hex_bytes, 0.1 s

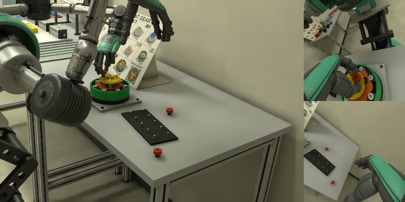R -6 256 949, 0 100 0, 80 0 60, 96, tips 15 -12 123, 21 106 124, 4 106 125, -13 107 122, -28 104 102. L -150 504 1370, -1 100 1, 38 -1 92, 27, tips 15 -26 124, 24 -68 126, 6 -68 125, -10 -43 56, -22 -42 51. Base. Camera 1469, 3 41 91, 100 -7 0

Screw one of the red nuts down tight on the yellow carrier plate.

8008008008008008000008008008008008008008008008008008008008008008008077FF7FC807801531AA980080080080080080080080080080080880F7FF808814800800800
